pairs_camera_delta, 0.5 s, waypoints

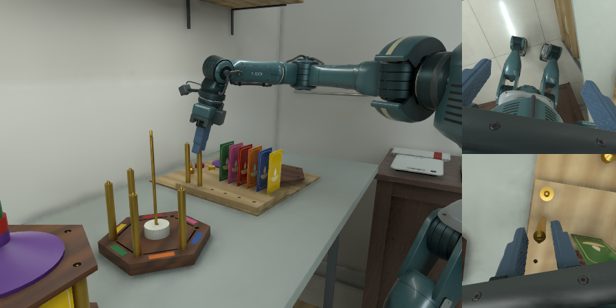R -85 -18 903, -25 91 32, 27 -25 93, 29. L 238 -202 353, -1 97 26, -49 -23 84, 110. Base. Camera 345, 1 -97 -26

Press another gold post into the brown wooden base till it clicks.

R: position x=+1 y=+14 z=+4 rotation rx=+0.0 ry=-0.2 rz=+0.0 | L: position x=+0 y=+0 z=+0 | base forward=+0 left=+0 turn_left=+0.0
